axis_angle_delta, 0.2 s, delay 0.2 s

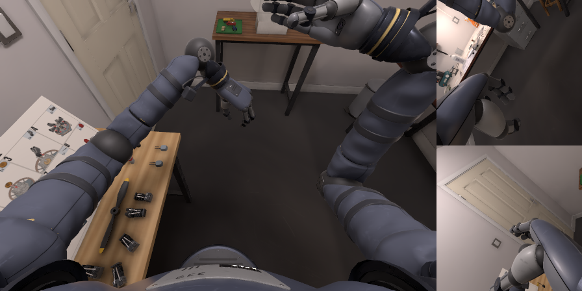R 457 -97 530, -11 99 5, 99 11 5, 96, tips 15 -12 123, 21 106 124, 4 106 125, -13 107 122, -28 104 102. L 528 -58 204, 15 -7 -99, 43 90 0, 33, tips 15 -23 124, 24 -71 125, 6 -71 125, -10 -40 66, -21 -39 59. Base. Head 0 54. Camera 125 0 625, 58 0 -81, 0 -100 0

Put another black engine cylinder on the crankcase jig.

right position: -0.2 0.0 0.1; rotation: 0.10 -0.99 -0.13 0.1; thumb: 0.0 0.0 0.0
left position: -0.2 0.0 0.1; rotation: 0.10 -0.99 -0.06 0.2; gripper: 3.3; thumb: 0.0 -0.1 0.0; little: 0.0 0.0 0.0
base: -5.7 -0.6 12.9
head: 0.1 0.0
